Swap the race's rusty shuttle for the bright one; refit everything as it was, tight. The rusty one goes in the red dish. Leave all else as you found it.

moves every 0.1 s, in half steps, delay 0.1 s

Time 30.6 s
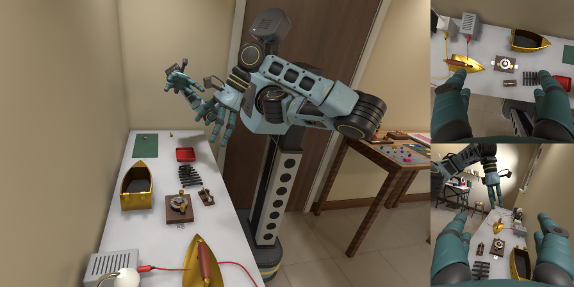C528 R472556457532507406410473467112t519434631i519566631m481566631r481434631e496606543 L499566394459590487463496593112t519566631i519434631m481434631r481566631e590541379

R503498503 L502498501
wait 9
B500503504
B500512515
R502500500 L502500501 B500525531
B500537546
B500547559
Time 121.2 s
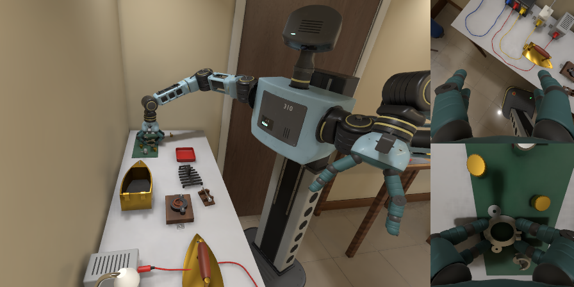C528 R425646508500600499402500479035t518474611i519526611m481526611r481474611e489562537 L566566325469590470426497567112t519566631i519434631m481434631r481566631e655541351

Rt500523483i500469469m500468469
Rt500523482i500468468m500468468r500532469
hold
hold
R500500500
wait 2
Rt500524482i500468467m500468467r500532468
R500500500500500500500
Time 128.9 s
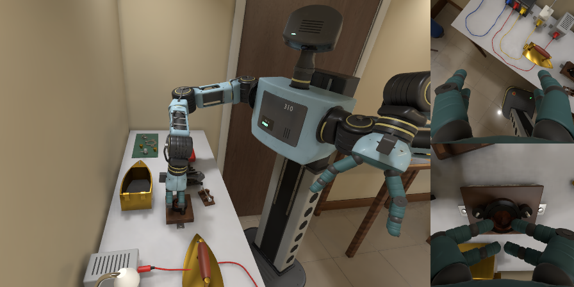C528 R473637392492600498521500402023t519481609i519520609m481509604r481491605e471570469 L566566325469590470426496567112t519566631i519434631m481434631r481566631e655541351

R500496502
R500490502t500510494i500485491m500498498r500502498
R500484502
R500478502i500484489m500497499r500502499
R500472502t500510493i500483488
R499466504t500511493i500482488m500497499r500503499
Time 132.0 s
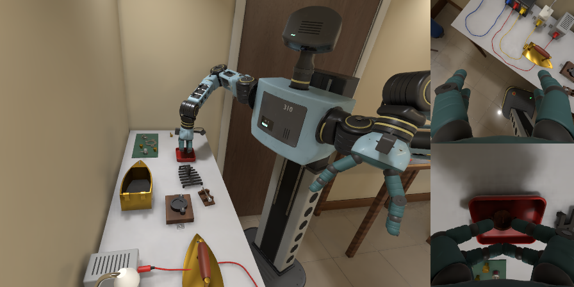C528 R471640485492600498521500402022t519481609i519520610m481505603r481495602e508557550 L566566325469590470426497567112t519566631i519434631m481434631r481566631e655542351

R500518500
R500512500
hold
Rt500517487i500475476m500491492r500509492
hold
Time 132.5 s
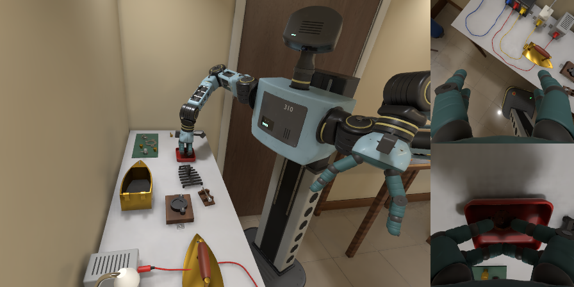C528 R471643485492600498521499402022t519481609i519519609m481505603r481495602e506557549 L567566325469590470426496567112t519566631i519434631m481434631r481566631e655541351

hold
R498500500
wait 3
R500500500500500500500
hold
Rm500492492r500508492
Rt500518487i500474475m500492491
Rt500513491i500480484m500495494r500505494
Rt500504498i500493496m500500499r500500499
Rt500499500i500501500m500504501r500496501
Rt500496500i500504500m500506501r500494501
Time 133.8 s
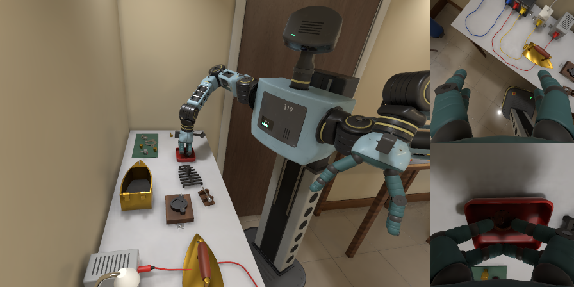C528 R471643485492600498521500402023t519481609i519519609m481506602r481494602e506557549 L566566325469590470426497567112t519566631i519434631m481434631r481566631e655542351

Rt500494500i500506500m500509501r500491501
Rm500513504r500487504
Rt500500499i500501500m500511505r500488505
Rt500502500i500498500m500508505
R502498501r500495503
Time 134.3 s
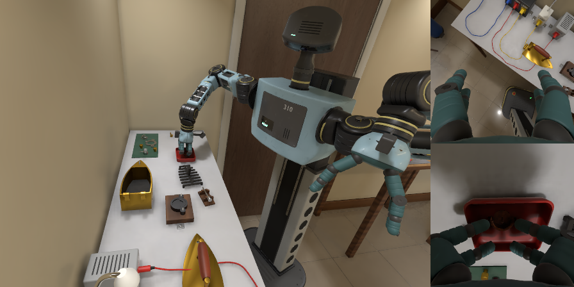C528 R470643485492600498521500402032t519476609i519524609m481520607r481480606e506557549 L566566325469590470426497567112t519566631i519434631m481434631r481566631e655542351

R502494501
R502488501
R502476500r500500501
R500462500t500497500i500503500m500503501r500498501
R489448507500496500500
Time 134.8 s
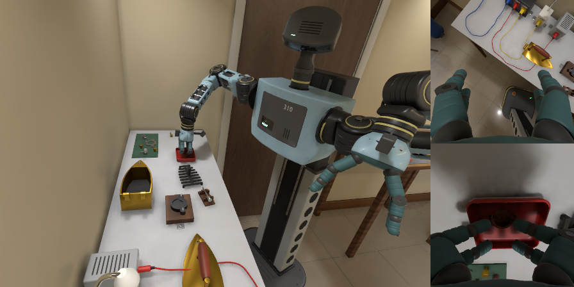C528 R471641485492600498521499402029t519477609i519522609m481523609r481477609e507557549 L566566325469590470426497567112t519566631i519434631m481434631r481566631e655542351

R473438517500494500500t500498500
R438440535500486500500m500501500
R404448553500482500500
R376464568500476500500
R363478575500474502500
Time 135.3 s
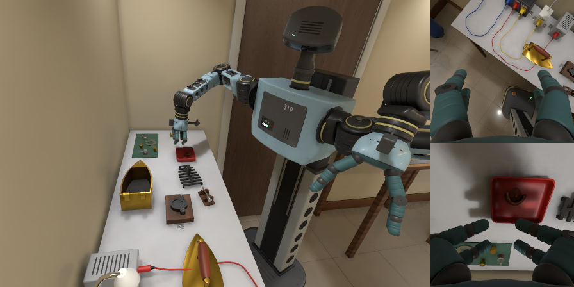C528 R461630491493600497528499404034t519475609i519525609m481525610r481475609e510556551 L567566325469590470426496567112t519566631i519434631m481434631r481566631e655542351

R358488578500472502500
R355496581500470502500
R355500583500470502500
R357502581501472504500
R366508577503474503500
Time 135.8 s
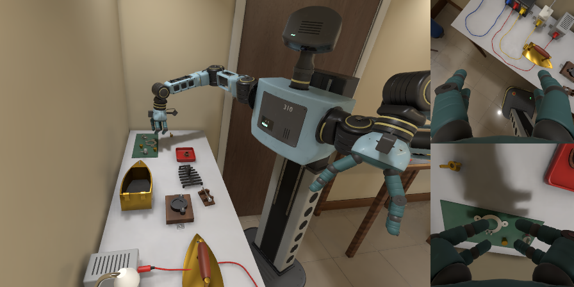C528 R432628507494600495547498412034t519475609i519525609m481525610r481475609e502557547 L566566325469590470426496567112t519566631i519434631m481434631r481566631e655542351

R379512569503476503500
R404518555503480503500
R430522541503486503500
R457524526503492503500
R475522516
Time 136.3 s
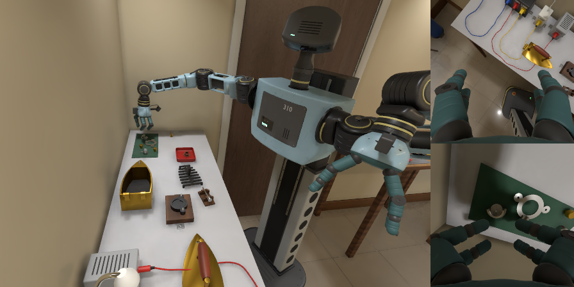C528 R411631519494600494559499419034t519475609i519525609m481525610r481475609e489561537 L566566325469590470426497567112t519566631i519434631m481434631r481566631e655542351

R488516509
R497508505500498502500
R500502502
hold
hold
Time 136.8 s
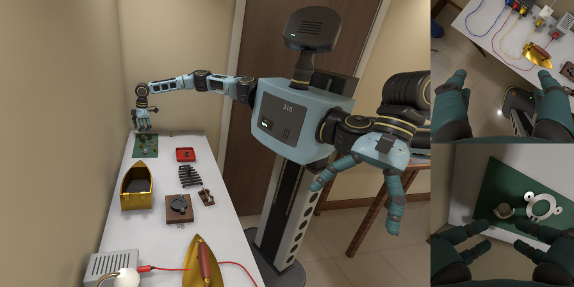C528 R409634521493600494560499420034t519475609i519525609m481525610r481475609e486562534 L566566325469590470426497567112t519566631i519434631m481434631r481566631e655542351

hold
hold
hold
R504498499
hold
hold
R502498500
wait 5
R503512497
R503526495502500500500
R503538495
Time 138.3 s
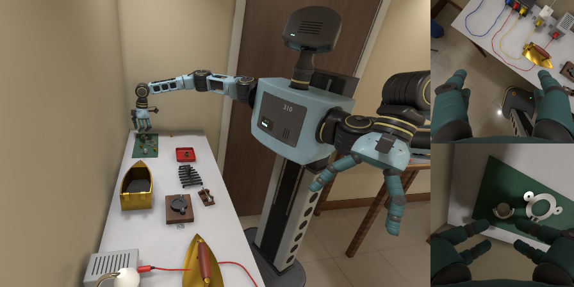C528 R409635520493600494560500420034t519475609i519525609m481525610r481475609e486562534 L566566325469590470426497567112t519566631i519434631m481434631r481566631e655542351

R503540495
R503536497e492502492
R502530500
R502520500
R502514500
